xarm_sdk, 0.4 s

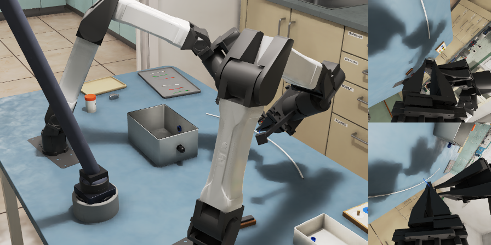R 406 -111 116, 16 80 -57, -38 59 72, 1. L 441 -79 125, 6 -77 -64, 42 -56 71, 16. Camera -482 -843 694, 59 67 -45, 76 -65 1
right.set_servo_cartesian([406.3, -110.8, 115.9, 128.7, 23.5, -173.3])
right.set_gripper_position(14)
left.set_servo_cartesian([441.4, -78.8, 125.0, 131.9, 17.0, 19.0])
left.set_gripper_position(183)

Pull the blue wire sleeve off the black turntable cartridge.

right.set_servo_cartesian([404.0, -110.8, 115.3, 128.6, 22.9, -173.5])
right.set_gripper_position(0)
left.set_servo_cartesian([443.4, -75.5, 124.2, 132.0, 16.8, 19.6])
left.set_gripper_position(160)
